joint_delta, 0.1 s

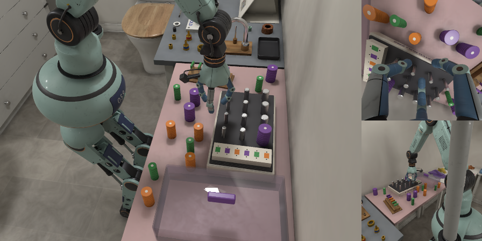R joints 12 23 112 -3 37 -95, 429 -113 126, 0 -7 -100, 8 99 -6, 48, tips 0 -32 146, 28 16 146, -28 16 146. Torso joints 278. Base. Camera 499 -810 814, -17 65 -74, 98 18 -7

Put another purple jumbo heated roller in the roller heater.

R496471598532437479499t500500500i500500500m500500500
